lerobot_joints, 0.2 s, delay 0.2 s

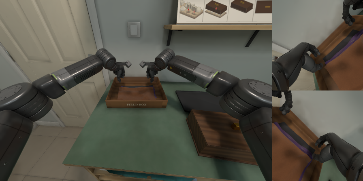R joints 110 21 -88 62 -111 60 -145, 738 -98 106, 17 0 -99, 97 21 16, 32, tips 15 23 125, 24 70 126, 6 70 125, -10 40 66, -22 39 59. L joints 107 22 -83 65 64 -62 35, 736 105 109, 18 0 -98, -96 20 -18, 32, tips 15 -23 124, 23 -70 126, 6 -70 125, -10 -40 66, -22 -39 59. Torso joints 175. Base. Head 0 26. Camera 178 0 411, 81 0 -59, 0 -100 0
{"right_j1.pos": 109.5, "right_j2.pos": 20.6, "right_j3.pos": -88.2, "right_j4.pos": 62.3, "right_j5.pos": -111.4, "right_j6.pos": 59.9, "right_j7.pos": -145.0, "right_grip.pos": 33, "right_thumb_x.pos": 15.1, "right_thumb_y.pos": 23.4, "right_thumb_z.pos": 124.8, "right_index_x.pos": 23.7, "right_index_y.pos": 70.4, "right_index_z.pos": 125.7, "right_middle_x.pos": 6.4, "right_middle_y.pos": 70.4, "right_middle_z.pos": 125.3, "right_ring_x.pos": -10.1, "right_ring_y.pos": 40.5, "right_ring_z.pos": 66.0, "right_little_x.pos": -21.7, "right_little_y.pos": 39.4, "right_little_z.pos": 59.3, "left_j1.pos": 107.0, "left_j2.pos": 22.2, "left_j3.pos": -83.0, "left_j4.pos": 64.6, "left_j5.pos": 64.2, "left_j6.pos": -62.2, "left_j7.pos": 35.1, "left_grip.pos": 33, "left_thumb_x.pos": 14.8, "left_thumb_y.pos": -23.2, "left_thumb_z.pos": 124.4, "left_index_x.pos": 23.4, "left_index_y.pos": -70.2, "left_index_z.pos": 125.6, "left_middle_x.pos": 6.4, "left_middle_y.pos": -70.4, "left_middle_z.pos": 125.4, "left_ring_x.pos": -10.1, "left_ring_y.pos": -40.0, "left_ring_z.pos": 66.3, "left_little_x.pos": -21.7, "left_little_y.pos": -39.0, "left_little_z.pos": 59.2, "t1.pos": 174.9, "forward.pos": 0.0, "left.pos": 0.0, "turn_left.pos": 0.0, "pan.pos": 0.1, "tilt.pos": 25.7}

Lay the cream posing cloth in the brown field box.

{"right_j1.pos": 112.8, "right_j2.pos": 28.0, "right_j3.pos": -87.9, "right_j4.pos": 76.9, "right_j5.pos": -113.2, "right_j6.pos": 64.1, "right_j7.pos": -138.1, "right_grip.pos": 33, "right_thumb_x.pos": 15.0, "right_thumb_y.pos": 23.6, "right_thumb_z.pos": 124.8, "right_index_x.pos": 23.8, "right_index_y.pos": 70.7, "right_index_z.pos": 125.7, "right_middle_x.pos": 6.1, "right_middle_y.pos": 71.1, "right_middle_z.pos": 125.1, "right_ring_x.pos": -10.2, "right_ring_y.pos": 40.8, "right_ring_z.pos": 65.9, "right_little_x.pos": -21.3, "right_little_y.pos": 39.5, "right_little_z.pos": 58.9, "left_j1.pos": 110.3, "left_j2.pos": 28.5, "left_j3.pos": -83.5, "left_j4.pos": 78.6, "left_j5.pos": 63.2, "left_j6.pos": -66.6, "left_j7.pos": 42.3, "left_grip.pos": 34, "left_thumb_x.pos": 14.7, "left_thumb_y.pos": -22.9, "left_thumb_z.pos": 124.7, "left_index_x.pos": 23.3, "left_index_y.pos": -70.8, "left_index_z.pos": 125.6, "left_middle_x.pos": 6.4, "left_middle_y.pos": -70.7, "left_middle_z.pos": 125.4, "left_ring_x.pos": -10.2, "left_ring_y.pos": -40.2, "left_ring_z.pos": 65.5, "left_little_x.pos": -21.5, "left_little_y.pos": -39.0, "left_little_z.pos": 59.3, "t1.pos": 174.7, "forward.pos": 0.0, "left.pos": 0.0, "turn_left.pos": 0.0, "pan.pos": 0.1, "tilt.pos": 25.7}
